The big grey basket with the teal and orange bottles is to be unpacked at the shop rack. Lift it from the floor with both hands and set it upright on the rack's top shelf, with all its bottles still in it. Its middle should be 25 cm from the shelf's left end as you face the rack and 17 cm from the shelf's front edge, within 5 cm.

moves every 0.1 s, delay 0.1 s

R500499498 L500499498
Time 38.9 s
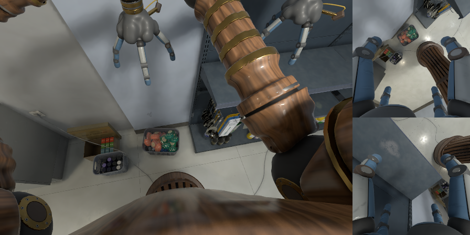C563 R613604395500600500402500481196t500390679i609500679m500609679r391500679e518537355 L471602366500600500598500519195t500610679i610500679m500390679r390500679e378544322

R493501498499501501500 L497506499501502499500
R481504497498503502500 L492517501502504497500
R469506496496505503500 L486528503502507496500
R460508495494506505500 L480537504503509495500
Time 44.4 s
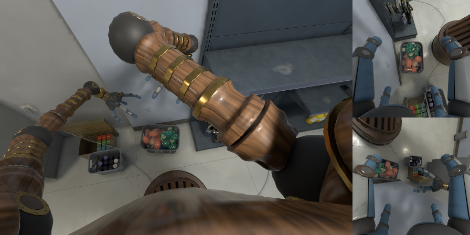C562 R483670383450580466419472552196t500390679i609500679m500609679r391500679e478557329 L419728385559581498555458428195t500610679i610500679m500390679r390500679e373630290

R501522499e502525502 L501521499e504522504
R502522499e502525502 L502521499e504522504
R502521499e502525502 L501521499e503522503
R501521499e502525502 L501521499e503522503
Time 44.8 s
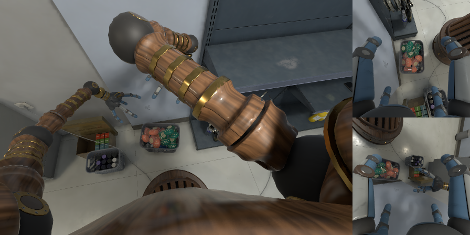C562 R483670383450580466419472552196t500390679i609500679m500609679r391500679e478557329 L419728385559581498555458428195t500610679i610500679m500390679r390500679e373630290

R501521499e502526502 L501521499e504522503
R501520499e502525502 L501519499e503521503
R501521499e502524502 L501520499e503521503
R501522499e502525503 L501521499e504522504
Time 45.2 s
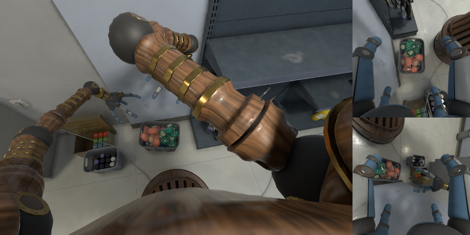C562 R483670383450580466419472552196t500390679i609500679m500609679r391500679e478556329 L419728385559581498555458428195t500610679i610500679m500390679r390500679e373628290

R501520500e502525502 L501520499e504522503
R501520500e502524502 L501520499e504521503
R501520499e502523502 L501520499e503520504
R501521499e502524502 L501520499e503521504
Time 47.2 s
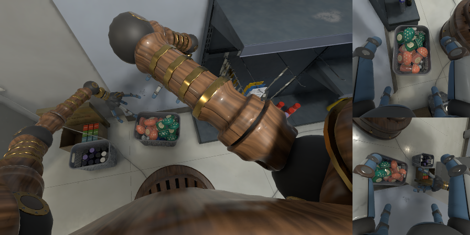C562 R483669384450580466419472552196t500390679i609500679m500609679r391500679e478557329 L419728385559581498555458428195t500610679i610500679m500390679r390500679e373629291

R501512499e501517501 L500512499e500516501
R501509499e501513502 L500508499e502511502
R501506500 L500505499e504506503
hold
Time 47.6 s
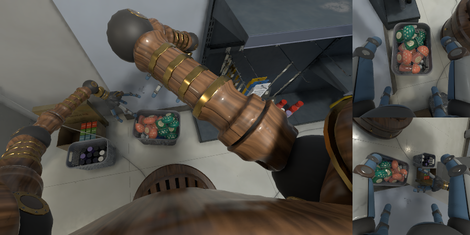C562 R483667384450580466419472552196t500390679i609500679m500609679r391500679e478554329 L419726385559581498555458428195t500610679i610500679m500390679r390500679e372628290

hold
L501500500
hold
hold
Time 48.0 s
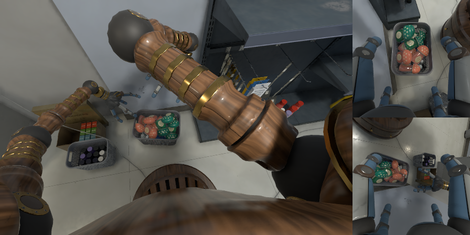C562 R483668384450580466419472552196t500390679i609500679m500609679r391500679e478555329 L419726385559581498555458428195t500610679i610500679m500390679r390500679e372628291

hold
R501502499 L501501499
R501508499e501511502 L501507499e502509502
R501515499e501519501 L501515499e501517502
R500521499e501525501 L500521499e502522502
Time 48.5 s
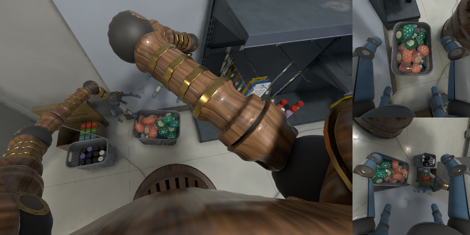C562 R483668384450580466419472552196t500390679i609500679m500609679r391500679e478555330 L419727385559581498555458428195t500610679i610500679m500390679r390500679e372628291

R500524500e502527502 L500524500e505523503
R501527499e502528503 L501526500e507524504
R501524499e502526503 L501523499e505523503
R501519500e501523502 L501519499e502521502
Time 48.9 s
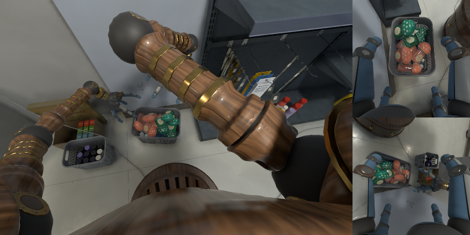C562 R483670384450580466419472552196t500390679i609500679m500609679r391500679e478556330 L419728385559581498555458428195t500610679i610500679m500390679r390500679e373628291

R501519500e501523502 L501519499e502521502
R501520499e501524502 L501520500e503522502
R501521499e501524502 L500521500e503522503
R500521499e501524502 L500521499e502522502
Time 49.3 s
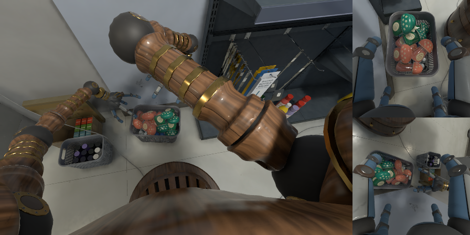C562 R483669384450580466419472552196t500390679i609500679m500609679r391500679e478557330 L419728385559581498555458428195t500610679i610500679m500390679r390500679e373630291

R500520500e501524501 L501519499e501522501
R501515500e500521500 L501514500e499520500
R501508499 L500507500e501513501
Le502504502
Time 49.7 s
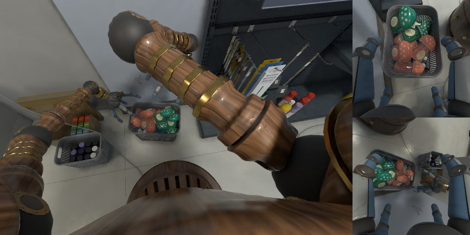C563 R483668384450580466419472552196t500390679i609500679m500609679r391500679e477555329 L419726385559581498555458428195t500610679i610500679m500390679r390500679e372628290

L500499499
hold
hold
hold
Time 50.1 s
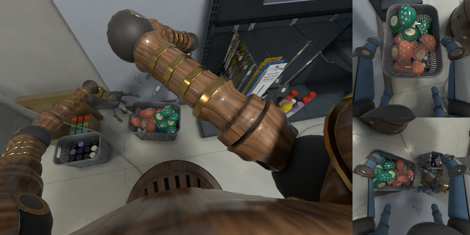C562 R483668384450580466419472552196t500390679i609500679m500609679r391500679e477555329 L418726385559581498555458428195t500610679i610500679m500390679r390500679e372628291

R506510499501501500500 L501501500
R511521499501503500500 L502502500
R516531499502505501500 L502504500
R519537498503506501500 L502504500
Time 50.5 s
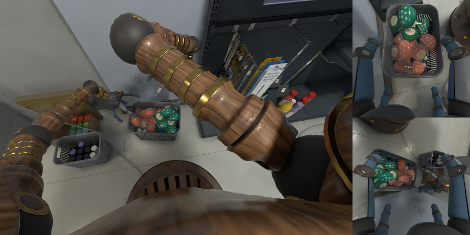C562 R485672384450580468420472553196t500390679i609500679m500609679r391500679e478558331 L419727385559581498555458428195t500610679i610500679m500390679r390500679e373628291

R521543497504507501500 L503504500
R522546498505509501500 L503505500
R522547498505510500500 L502506499
R521548497504511500500e510536505 L502505499
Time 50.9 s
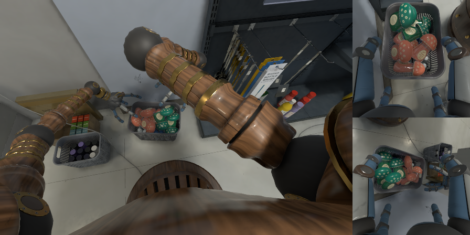C562 R495694384445581480428467561196t500390679i609500679m500609679r391500679e484571336 L420729385559581497555458428195t500610679i610500679m500390679r390500679e374629292

R518548497505511500500e505548496 L503505500501500500500
R515550497505510500500e504549492 L503505500
R509550498505510501500e504551488 L502506500
R505550499505510501500e506546489 L502506501
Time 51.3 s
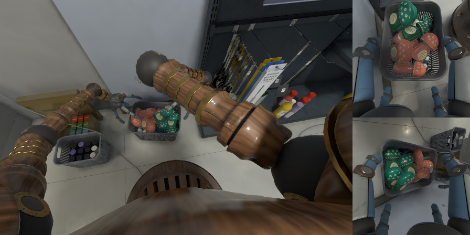C562 R502716383442581493439462569196t500390679i609500679m500609679r391500679e486592334 L420733386559581498555458427195t500610679i610500679m500390679r390500679e376630293

R501547498504507500500e509536493 L503507500
R498541499503504500500e512529497 L503509500
R497533500e511524498 L505514500
R497525500e509519498 L507518500
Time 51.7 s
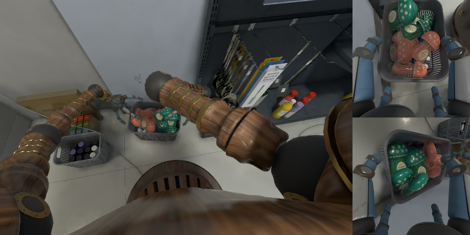C562 R502736383441581502445458573196t500390679i609500679m500609679r391500679e491606332 L421737386559581498554458427195t500610679i610500679m500390679r390500679e380632295

R494518500 L508517500
R491512500 L509512500
R491506500 L509506499
R492501500 L509502499
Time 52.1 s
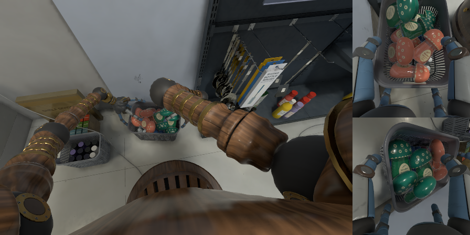C562 R499744383441581502445458573196t500390679i609500679m500609679r391500679e492609331 L425744386559581498554458427195t500610679i610500679m500390679r390500679e385634297

R492499500 L509499499
R492499500 L509499499
R492499500 L509499498
R491499500 L511499498r504503502
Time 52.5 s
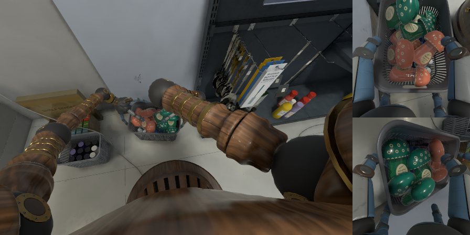C562 R496744384442581502445459572196t500388678i609500679m500609679r390499679e491609330 L428744386558581498555459427195t500610679i610500679m498388678r386497677e385634297

R489499500t500504502 L512499499m503504501r506504502
R488499500r502503501 L513499498m504505502r508506503
R489499500t500508503r504504502 L512499498m506507503r511507504
Rt500510504r505505502 Lm507509504r513507506
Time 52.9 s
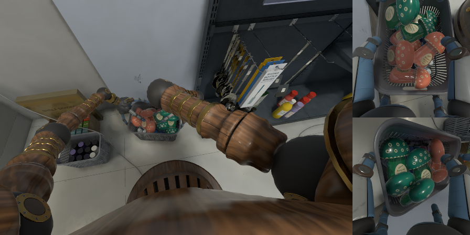C562 R495744384443582502443460572196t500383676i609500679m500609679r386496677e490608329 L429744386557582498555460427195t500610679i610500679m496385676r382494675e384634297

Rt500512505r507506503 Lm507510504r515508506
Rt500513505r508507503 Lm508511505r516509507
Rt500514505r509508503 L511498498m509512505r518510507
R490496501t500515505 L512496498m510513505r519511507
R489493501t500516506r510508504 L512494498m510515506r520512508
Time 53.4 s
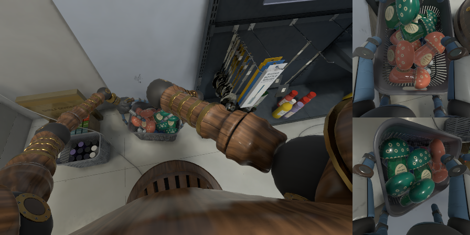C563 R495744383444583501443460572196t500385677i609500679m500609679r387498677e490608329 L429744386557582498555460427195t500610679i610500679m496385676r383494676e384634296

R488490501t500517506r510508504 L512491498m511516506r522512508
R488486501t500518506r511509504 L512488498m512517506r523513508
R487484501t500519506r513509504 L512485499m513519506r524514508
R487481502t500520506r514511505 L512482499m513521507r526515509
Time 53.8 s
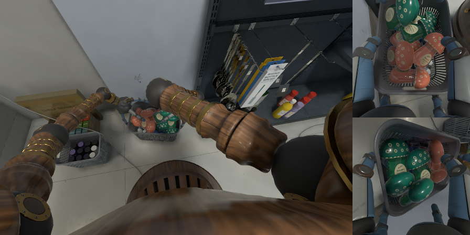C563 R496743381442582502444459572196t500385677i609500679m500609679r385496677e490607328 L429742384558581497554458427195t500610679i610500679m496384676r383493676e383634294

R486476503t500522507r515512505 L512478500m514522507r527516509
R485473504t500523507r516513505e489485497 L511475500m515523507r529517509
R484471503t500524508r517514506e486483495 L510472500m516525507r530518509
R482468502t500526508r518514506e484479495 L508469499m516526507r531518509
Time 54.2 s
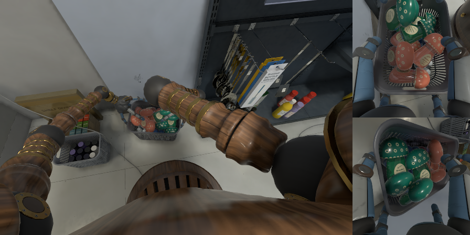C563 R495737381442581502444458571196t500385677i609500679m500609679r386497677e487603328 L429737384559580497554458427195t500610679i610500679m497384677r384493676e379632292

R479464501t500527508r519515506e482475494 L506465498m516527507r532519509
R476461500t500527507r520515506e480473492 L504462497m516527507r533520508
R474462499t500528507e477479485 L503462497m516528507r533521508
R474464499t500528507r521515506e477486480 L503464497m516528507r534522508
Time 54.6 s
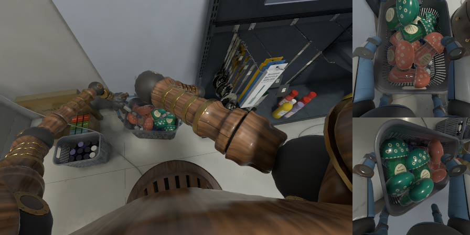C563 R492726380442582502444459572196t500387678i609500679m500609679r386499677e480596325 L425725383559581498554458427195t500610679i610500679m499386677r386495677e372628288

R475467500t500528507e480486482 L505468497m516529507r534523507
R476470500t500528507r522513506 L507471497r535524507
R478475501r523513506 L509476497m516529507r535525507
R479478501t500529507 L511479498m515529507r535525507
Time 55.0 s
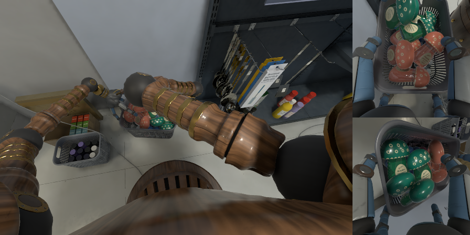C563 R489719379443582501443459572196t500388678i609500679m500609679r387500678e476593321 L421718382558581498554459427195t500610679i610500679m500388678r387497678e368625286

Rr524513506 Lm515530507r536525507
R483486502t500530507r524513506 L516487499r536525506
Rr525513506 Lr537525506
Lm516529506
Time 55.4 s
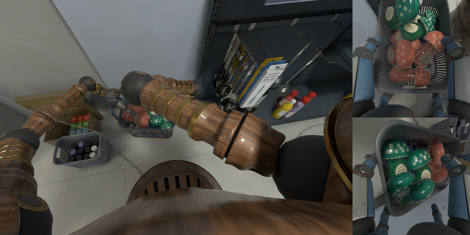C563 R488717379443582501443460572196t500388678i609500679m500609679r388501678e475590320 L420716382558581498554459427195t500610679i610500679m500390679r388499678e366624285

Rt500531507r526512506 Lm516529506r537525506
Rr526512506 Lr538525506
R483486503t500531508 L517487500m516529506
R483483503t500532508r527512507e496489497 L517484499r539525506e504496505
R483480503e496485497 L517480499e504492504
R483476503r528511507e495482497 L517477499e504489505
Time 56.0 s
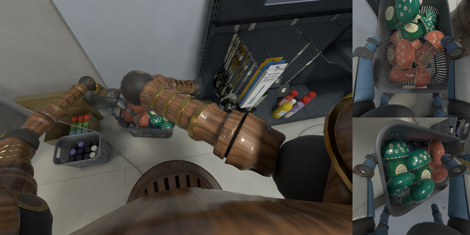C563 R489717379443582501443460572196t500388678i609500679m500609679r388501678e475590320 L420716382558581498554459427195t500610679i610500679m500390679r388500678e366624284

R483474502t500533508e495479496 L517475499m516529506r540524506e504486505
R483471502t500533507e495475496 L517472499e504483505
R483468503r529511507e495473497 L517469500e504480505
R483465503r529510507e495471497 L518466500r540524506e503479505
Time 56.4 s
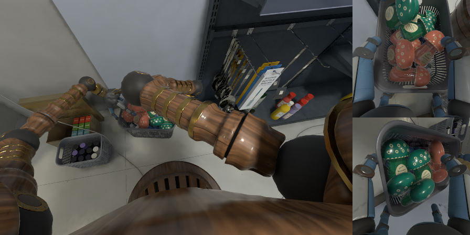C563 R489717379443582501443460572196t500389679i609500679m500609679r388501678e475590320 L420716382558581498554459427195t500610679i610500679m500390679r389500678e366623285

R483462503r530510507e494468496 L518463499r541524506e502478504
R483461502e493467496 L517462499e501477503
R482464502e494470496 L517466499r541524506e503479504
R482467503t500533507r531509507e495472496 L517468499e504480505
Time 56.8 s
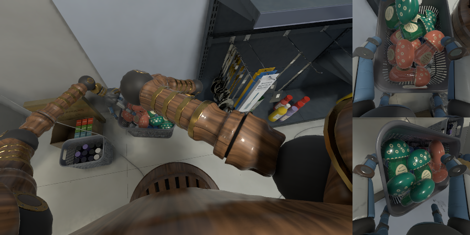C563 R489715379443582501443460572196t500389679i609500679m500609679r388501678e474588320 L420715382558582498554460427195t500610679i610500679m500390679r389500678e365622284

R483468503e496472497 L518469499m516529506r542524506e504480505
R483467503r532509508e496472497 L518468499e504480505
R483466502r532508508e495472496 L518468499e504480504
R483466502e495471496 L518467499r542524506e504480505
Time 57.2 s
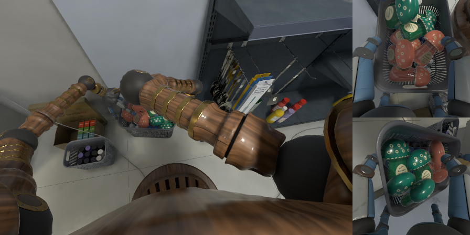C563 R489715379443582501443460572196t500389679i609500679m500609679r388501678e475588319 L420715382558582498554459427195t500610679i610500679m500390679r389500678e365622284

R483466502t500534507r533508508e495471497 L518467499e504480505
R483467502e495472497 L518468499r543524506e504480505
R482466502r533507508e495472497 L518468499e504480505
R482467502r534507508e495473497 L518469499e504481505
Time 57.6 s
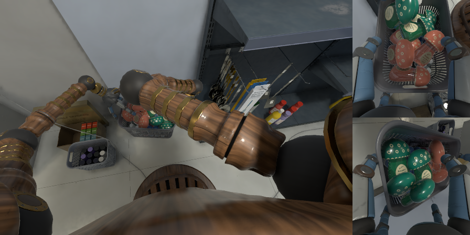C563 R489715379443582501443460572196t500389679i609500679m500609679r388501678e475588319 L420715381558582498554459426195t500610679i610500679m500390679r389500678e365622284

R482468502e495473497 L518469499e504482505
R483469502r534507508e496474497 L518469499m515529506e504482504
R483468502r535507508e496474497 L518469499e504481505
R483468502r535506508e496473497 L518469499r544523505e504481505
